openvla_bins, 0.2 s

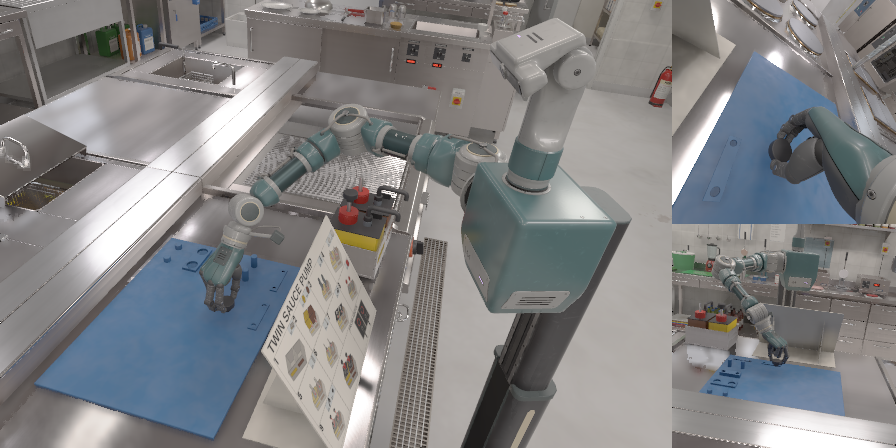R -258 181 1159, -7 82 56, -47 47 -75, 33, tips 15 22 124, 24 69 125, 6 71 126, -10 41 57, -22 41 52. Base. Camera 892, 8 -82 -57

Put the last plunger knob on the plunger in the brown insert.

134 95 118 128 128 128 48 128 128 128 128 127 127 128 127 127 128 129 127 128 129 127 128 128 128
